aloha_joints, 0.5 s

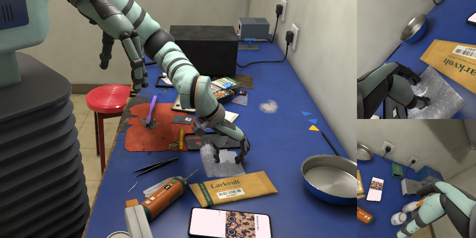R joints 131 25 -104 98 -115 75 -99, 460 80 331, 0 0 -100, 100 0 0, 81, tips 13 -10 103, 18 89 104, 3 90 105. L joints 19 43 -24 98 44 -104 114, 464 371 15, -4 -5 -100, -61 -79 7, 39, tips 13 -12 105, 18 -63 105, 4 -65 105. Torso joints 273. Camera 897 -211 555, -62 59 -51, 69 73 0
[0.325, 0.743, -0.418, 1.704, 0.761, -1.807, 1.987, 0.48, 0.013, -0.012, 0.105, 0.018, -0.063, 0.105, 0.004, -0.065, 0.105, 2.293, 0.444, -1.817, 1.706, -2.011, 1.304, -1.726, 1.00, 0.013, -0.010, 0.103, 0.018, 0.089, 0.104, 0.003, 0.090, 0.105, 0.273]

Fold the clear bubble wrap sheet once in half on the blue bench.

[0.298, 0.733, -0.476, 1.746, 0.560, -1.804, 2.067, 0.30, 0.013, -0.023, 0.104, 0.017, -0.058, 0.105, 0.004, -0.063, 0.105, 2.294, 0.444, -1.817, 1.707, -2.010, 1.305, -1.726, 1.00, 0.013, -0.010, 0.103, 0.018, 0.089, 0.104, 0.003, 0.090, 0.105, 0.273]
